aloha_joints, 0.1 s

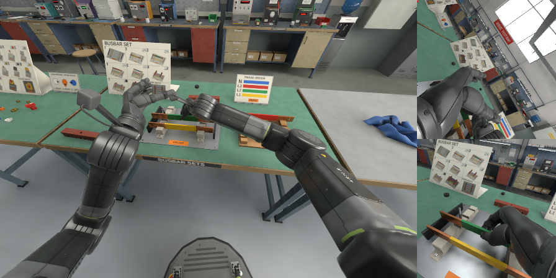R joints 76 13 -72 80 -148 58 -96, 638 81 73, 19 48 -85, 98 -9 17, 1, tips 16 40 125, 21 56 126, 4 55 125, -13 53 122, -27 54 108. L joints 37 21 -25 137 -8 -73 128, 515 119 279, 74 -67 8, -67 -74 6, 96, tips 15 12 123, 21 -106 124, 4 -106 125, -13 -107 122, -28 -104 102. Torso joints 242. Base. Camera 120 -4 479, 67 -5 -74, -6 -100 1
[0.639, 0.366, -0.444, 2.390, -0.144, -1.273, 2.232, 1.00, 0.015, 0.012, 0.123, 0.021, -0.106, 0.124, 0.004, -0.106, 0.125, -0.013, -0.107, 0.122, -0.028, -0.104, 0.102, 1.333, 0.221, -1.257, 1.402, -2.576, 1.015, -1.677, 0.01, 0.016, 0.040, 0.125, 0.021, 0.056, 0.126, 0.004, 0.055, 0.125, -0.013, 0.053, 0.122, -0.027, 0.054, 0.108, 0.242, 0.000, 0.000, 0.000]

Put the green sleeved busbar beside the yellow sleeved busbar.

[0.639, 0.366, -0.445, 2.391, -0.144, -1.273, 2.232, 1.00, 0.015, 0.012, 0.123, 0.021, -0.106, 0.124, 0.004, -0.106, 0.125, -0.013, -0.107, 0.122, -0.028, -0.104, 0.102, 1.329, 0.224, -1.256, 1.406, -2.578, 1.012, -1.673, 0.00, 0.016, 0.062, 0.116, 0.020, 0.043, 0.120, 0.004, 0.052, 0.124, -0.012, 0.050, 0.121, -0.027, 0.054, 0.108, 0.242, 0.000, 0.000, 0.000]
